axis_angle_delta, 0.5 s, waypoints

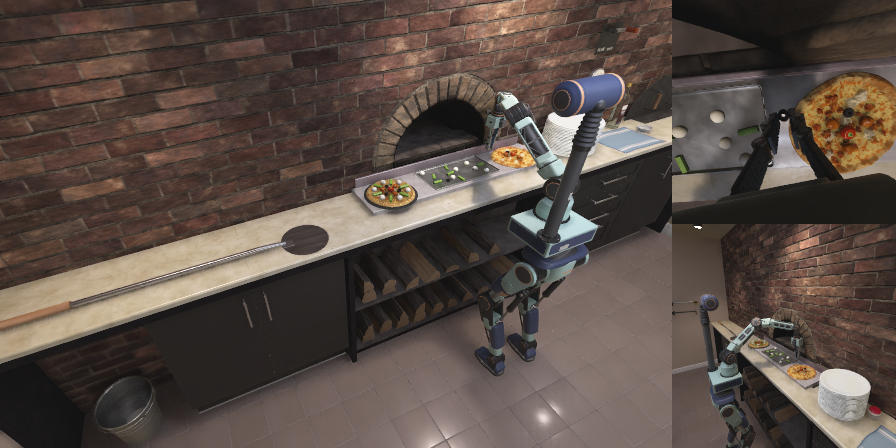R 620 -154 88, 7 0 -100, 18 -98 1, 18. Base. Camera -863 1353 1030, 75 -28 -60, -38 -92 -5

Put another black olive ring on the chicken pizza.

position: -6.5 -13.8 -0.6; rotation: -0.04 0.19 0.98 17.1; gripper: 1.6
base: 0.0 0.0 0.0
